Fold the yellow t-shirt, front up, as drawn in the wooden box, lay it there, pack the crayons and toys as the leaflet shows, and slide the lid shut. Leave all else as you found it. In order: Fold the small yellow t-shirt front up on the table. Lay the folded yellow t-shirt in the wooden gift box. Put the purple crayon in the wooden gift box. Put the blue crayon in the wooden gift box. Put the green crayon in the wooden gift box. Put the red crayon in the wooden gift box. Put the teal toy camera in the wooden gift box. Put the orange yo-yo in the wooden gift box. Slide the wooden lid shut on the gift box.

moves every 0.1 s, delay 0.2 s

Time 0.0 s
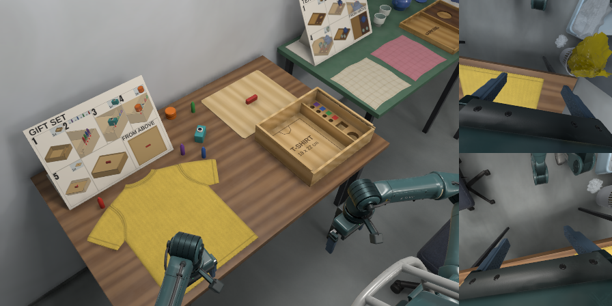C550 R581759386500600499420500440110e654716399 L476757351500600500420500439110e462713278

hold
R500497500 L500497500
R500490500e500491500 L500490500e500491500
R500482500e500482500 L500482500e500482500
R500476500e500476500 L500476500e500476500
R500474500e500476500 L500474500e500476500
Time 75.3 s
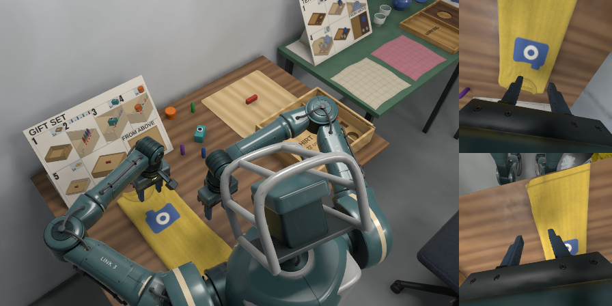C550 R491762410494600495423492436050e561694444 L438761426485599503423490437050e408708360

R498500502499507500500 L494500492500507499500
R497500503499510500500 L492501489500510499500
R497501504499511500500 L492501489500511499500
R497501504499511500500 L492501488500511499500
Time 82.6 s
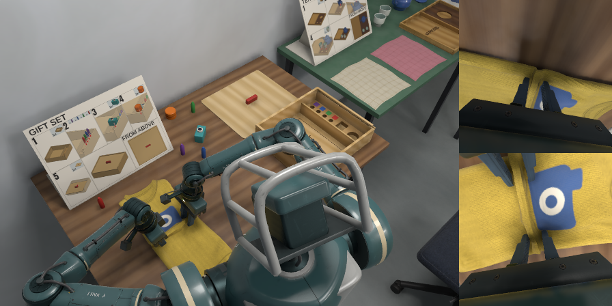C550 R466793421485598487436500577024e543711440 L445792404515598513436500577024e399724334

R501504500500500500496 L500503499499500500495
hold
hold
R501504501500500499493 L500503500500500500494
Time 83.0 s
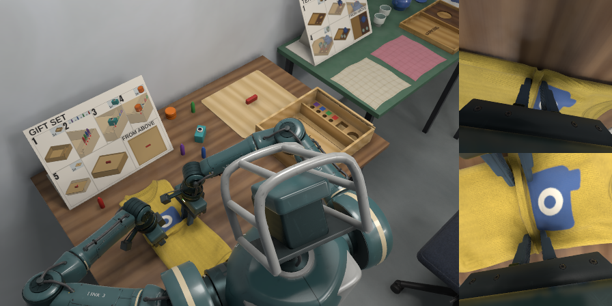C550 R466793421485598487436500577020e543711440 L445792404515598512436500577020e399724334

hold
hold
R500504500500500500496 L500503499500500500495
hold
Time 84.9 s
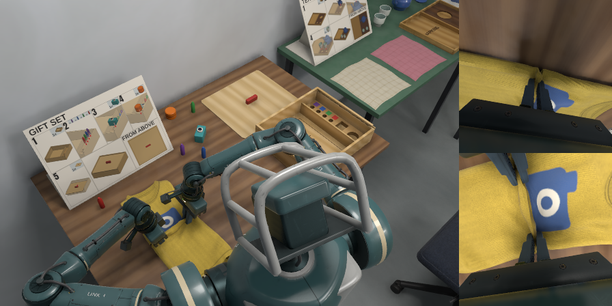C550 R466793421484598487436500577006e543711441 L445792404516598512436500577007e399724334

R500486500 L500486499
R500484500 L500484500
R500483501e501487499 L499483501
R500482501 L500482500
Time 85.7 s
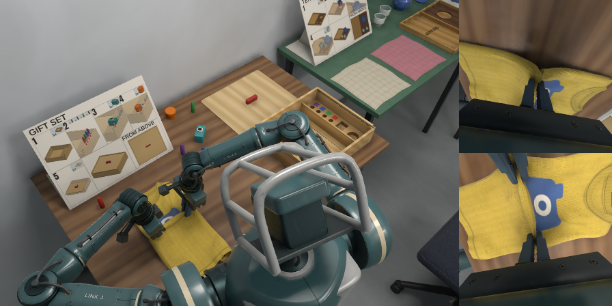C550 R466781421485598487436500577006e545704440 L445780404516598512436500577007e399720333

R500477499 L500478500
R500476500 L500477500
R500476500 L500476500
R500475500 L499475500
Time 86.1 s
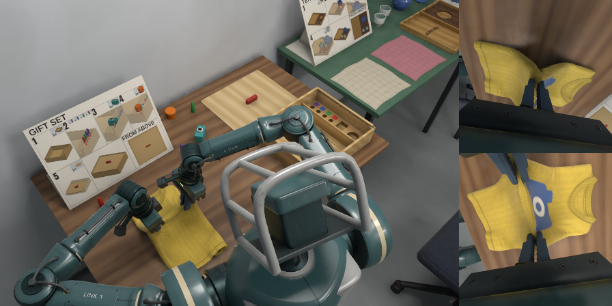C550 R466770421485598487436500577006e546698440 L445769404515598513436500577007e399716333

R500476500 L500475500
R500476500 L500475500
R500475500 L500476500
R500475500 L499476500
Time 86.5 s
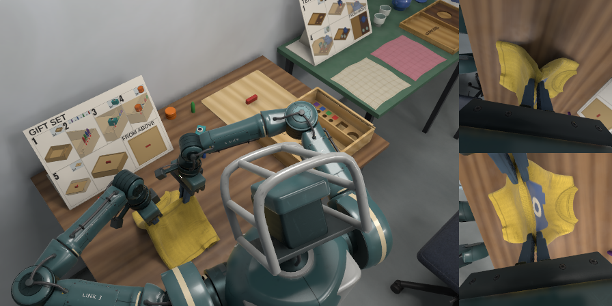C550 R466761421485598487436500577006e547694440 L445760404515598513436500577007e399713333

R500476500 L500476500
R500477500 L500476501
R500476500 L500477501e501489502
R500477500 L500478500e502488503
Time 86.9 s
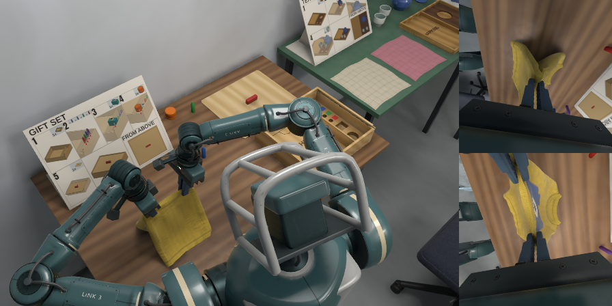C550 R466751421485598487436500577006e548690439 L445750404515598512436500577007e399710333

R500478500 L500479500
R500480500 L500479500
R500481500 L500481500
R500481499 L500481500
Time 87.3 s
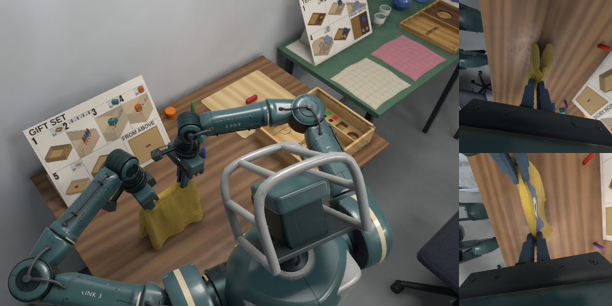C550 R466741421485598487436500577006e549686437 L445741404515598513436500577007e400706334

R500482500 L500483500
R500484500 L499484500
R500486500 L500485500
R500487500 L500487500
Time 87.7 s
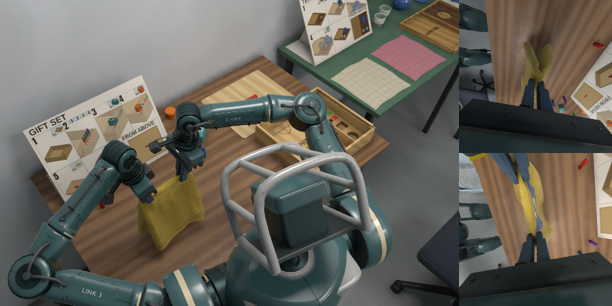C550 R466734421485598487436500577006e549683436 L445733404515598513436500577007e400703336

R500489500 L500489500
R500494500
L500498500
R500500500
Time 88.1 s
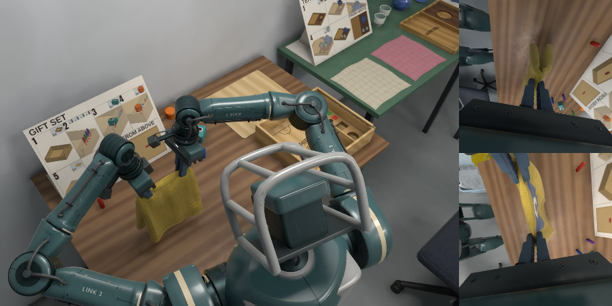C550 R466728421485598487436500577006e549681435 L445728404515598513436500577007e401701337

hold
hold
hold
hold
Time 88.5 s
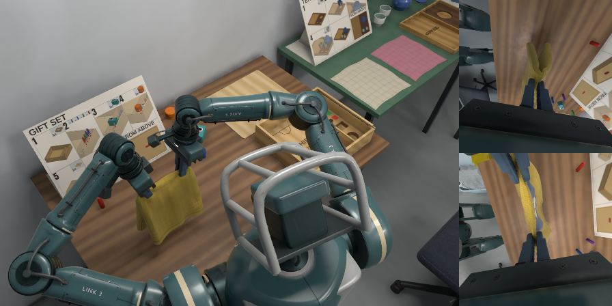C550 R466728421485598487436500577006e549681435 L445728404515598513436500577007e401701337

hold
hold
hold
hold
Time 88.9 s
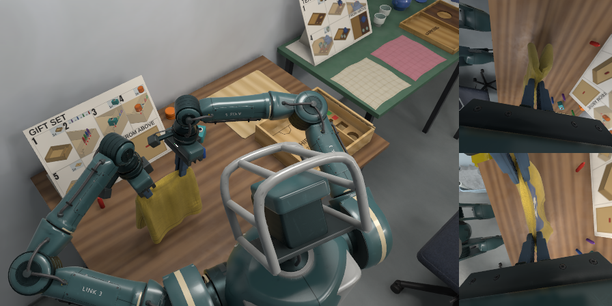C550 R466728421485598487436500577006e549681435 L445728404515598513436500577007e401701337

hold
hold
hold
hold
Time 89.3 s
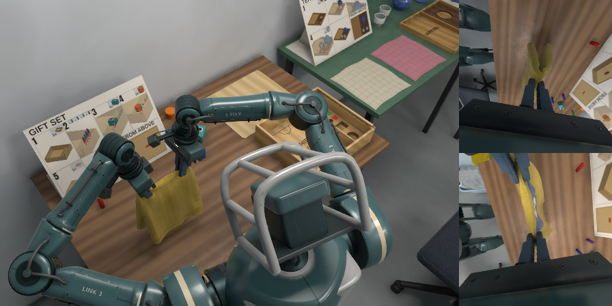C550 R466729421485598487436500577006e549681435 L445728404515598513436500577007e401701337

hold
hold
hold
hold
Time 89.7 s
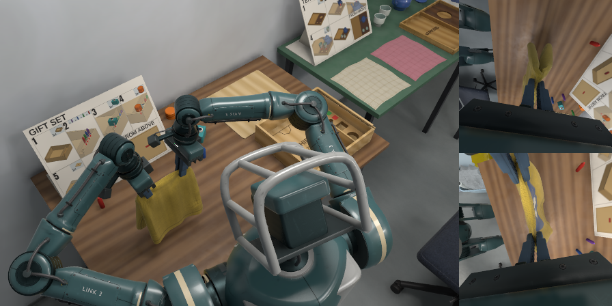C550 R466729421485598487436500577006e549681435 L445728404515598513436500577007e401701337

hold
hold
hold
R500499500
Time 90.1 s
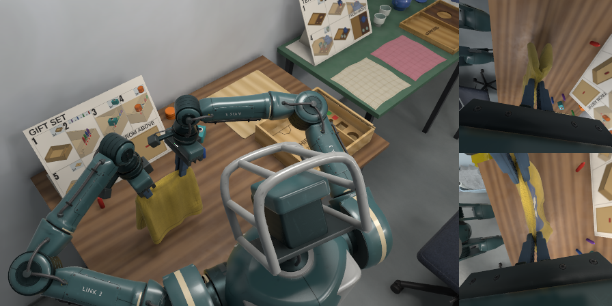C550 R466729421485598487436500577006e549681435 L445728404515598513436500577007e401701337

R500496500e500493498 L500496500e500494499
R500488500e500485498 L500488500e500486499
R500480500e500479499 L500480500e500479500
R500475500e499476499 L500475500e500476501
R500474500e499476499 L500474500e501476501
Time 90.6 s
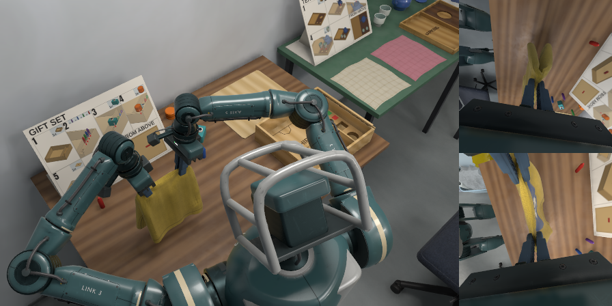C550 R466725421485598487436500577006e549675434 L445724404515598513436500577007e401696337

R500476500e500477499 L500476500e500477501
R500481500e500480501 L500481500e500479500
R500491500e500487501 Le499487499
L500498500
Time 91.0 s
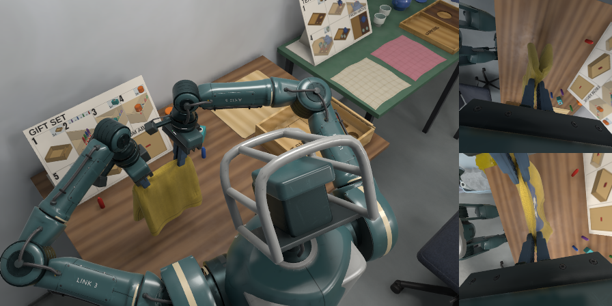C550 R466716421485598487436500577006e549668434 L445715404515598513436500577007e401688337

hold
L500499500
hold
hold
